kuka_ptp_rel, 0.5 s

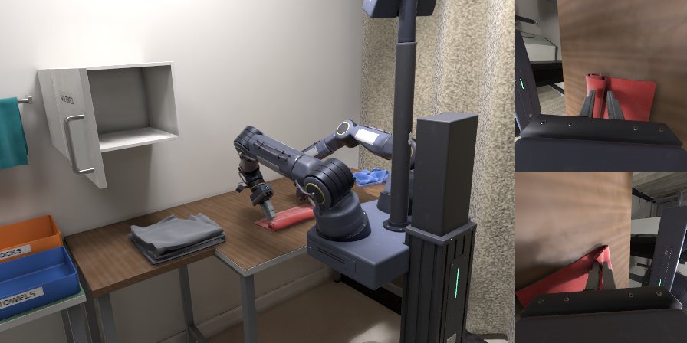R joints 6 83 18 49 -27 104 -67, 462 -130 25, -77 0 -64, -64 1 77, 5. L joints 2 76 18 57 -27 93 -65, 481 109 45, -63 1 -78, 78 0 -63, 21. Torso joints 537. Base. Camera -707 957 665, 80 -53 -28, -57 -82 -6

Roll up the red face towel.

R: PTP_REL {A1 -0.01, A2 0.00, A3 0.00, A4 -0.06, A5 0.01, A6 0.07, A7 -0.01}
R: GRIP(5.8)
L: PTP_REL {A1 0.63, A2 -14.30, A3 1.25, A4 22.65, A5 -6.85, A6 -22.35, A7 8.28}
L: GRIP(31.3)
